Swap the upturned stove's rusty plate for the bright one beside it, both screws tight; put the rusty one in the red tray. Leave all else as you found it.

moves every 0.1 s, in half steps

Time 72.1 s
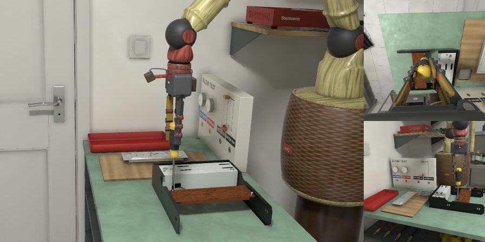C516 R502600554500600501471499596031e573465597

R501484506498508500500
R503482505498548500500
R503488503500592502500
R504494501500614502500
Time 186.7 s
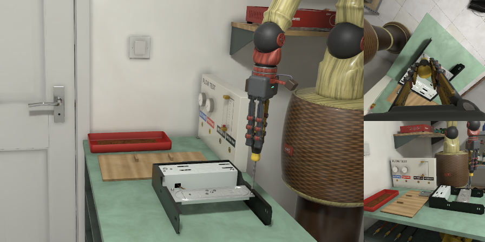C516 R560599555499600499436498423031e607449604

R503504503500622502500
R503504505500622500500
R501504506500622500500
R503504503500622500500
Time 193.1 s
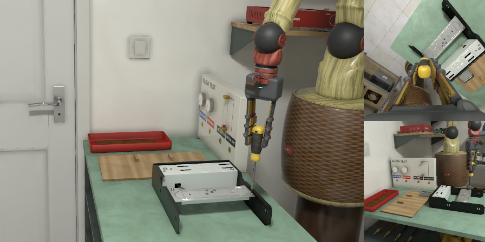C516 R560599555499600501414498551031e607450603

R501484504500494500500
R501482504500454500500
R503488503500408500500
R503496503500384500500
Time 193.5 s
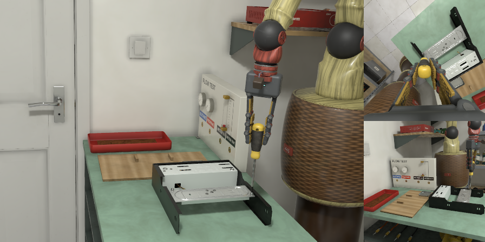C516 R560597555498600500402498520031e608448605

R503496503500382500500
R501496504500382500500
R500496502500380500500
R500496502500380498500
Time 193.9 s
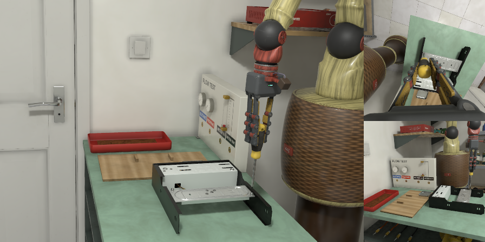C516 R560597555498600499421498438031e608448605

R501496504500382498500
R501496504500382500500
R501496504500380500500
R502496501500380500500
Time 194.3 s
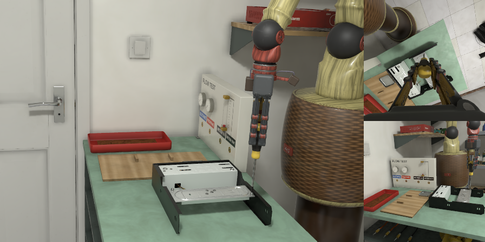C516 R559597556500600499496499400031e608448605

R502496501500380500500
R502498501500380500500
R500496502500380500500
R501496504500380500500
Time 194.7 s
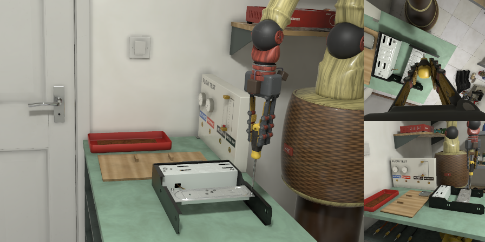C516 R560597555501600499574499433031e607448604

R501496504500380500500
R501498504500380500500
R500496502500382500500
R502496501500382500500
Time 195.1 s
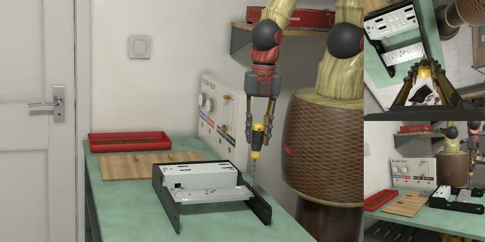C516 R559597555501600501599499514031e607448604

R502496501500380500500
R503496503500380500500
R501498504500388500500
R501508504500430500500
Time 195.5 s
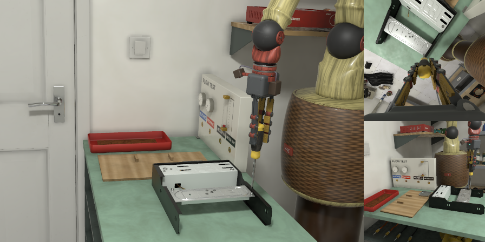C516 R559597555500600502554498584031e607448603

R502516501500482500500
R502512501498544500500
R503510503498592500500
R501510504496616501500
